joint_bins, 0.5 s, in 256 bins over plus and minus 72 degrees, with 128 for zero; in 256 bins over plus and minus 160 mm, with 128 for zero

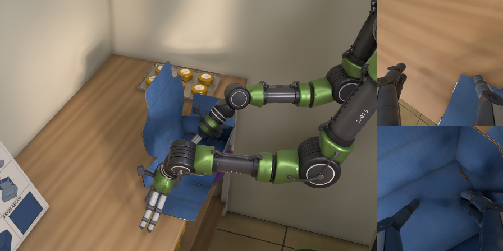R joints -23 7 83 17 -48 120, 585 -29 24, 37 -17 -91, -38 -92 2, 79, tips 0 -49 145, 12 48 147, -12 46 147. L joints 12 13 79 25 -69 82, 626 330 34, 31 36 -88, 33 -91 -25, 126, tips 0 76 145, 12 -73 146, -12 -73 147. Torso joints 690. Base. Camera 234 1300 1094, 23 -78 -59, -95 -30 4

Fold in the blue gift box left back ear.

128 128 128 128 128 128 157 128 128 128 128 128 128 128 130 128 128 128 128 128 128 128 255 128 126 129 128 128 128 128 128 128 128 128 128 128
